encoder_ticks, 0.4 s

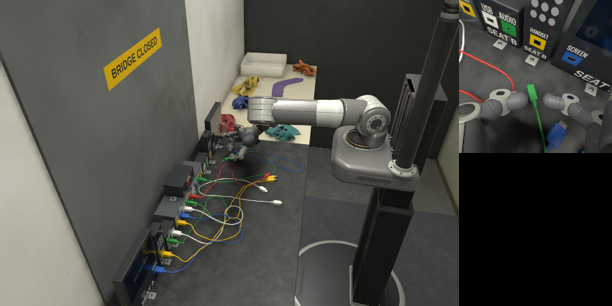R joints -21 82 -58 115 107 100 -78, 640 -154 35, 68 25 -69, 44 -89 10, 20, tips 0 -23 158, 30 119 162, 0 21 160, -30 123 158. Torso joints 869. Camera 225 1206 1047, 24 -78 -58, -96 -27 -3
1807,2978,1385,3357,3265,3184,1165,20,0,-23,158,30,119,162,0,21,160,-30,123,158,869

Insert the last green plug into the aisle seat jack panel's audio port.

1839,2990,1386,3330,3212,3245,1103,21,0,-23,158,30,121,160,0,21,160,-30,125,157,871
